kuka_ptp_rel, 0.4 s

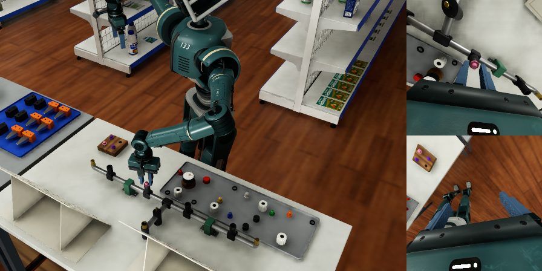R joints -11 113 36 128 -58 93 -131, 300 -296 1226, 0 0 -100, 0 -100 0, 110. L joints 96 65 -120 103 -93 66 -92, 424 353 956, 0 0 -100, 78 -63 0, 25. Torso joints 506. Base. Camera 721 1441 2127, -34 -68 -65, -90 44 1

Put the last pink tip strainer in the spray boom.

L: PTP_REL {A1 1.83, A2 -0.17, A3 1.27, A4 1.57, A5 0.91, A6 2.76, A7 1.33}
